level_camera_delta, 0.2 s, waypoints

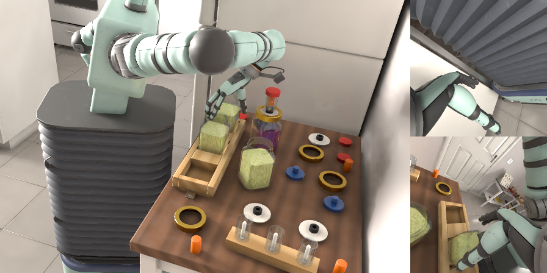R 103 541 943, 0 100 0, -92 0 -39, 81, tips 12 -11 103, 18 89 104, 3 89 105. L -207 1008 1489, 0 100 0, -68 0 73, 81, tips 13 10 103, 18 -89 104, 3 -89 105. Base. Camera 1521, 4 55 84, 100 -8 0

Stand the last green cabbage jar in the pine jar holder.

R538506462500497500500t500501500i500500500m500500500 L500500500500500500500 B500500500
